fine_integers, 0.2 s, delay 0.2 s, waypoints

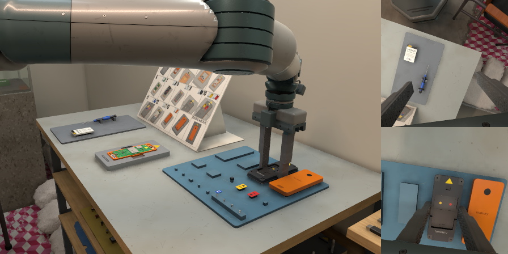R 589 -613 23, 0 0 -100, -45 -89 0, 55. L 612 166 259, 0 0 -100, 0 100 0, 128. Base. Camera -183 -811 402, 82 47 -33, 50 -87 0
58907,-61338,2338,-30564,7251,-3,5489,61201,16629,25876,17,-31400,-26,12800,0,0,0

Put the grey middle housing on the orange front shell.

58840,-61392,2289,-30588,7315,-26,4487,61210,16691,25869,18,-31410,-9,12800,11,-7,6
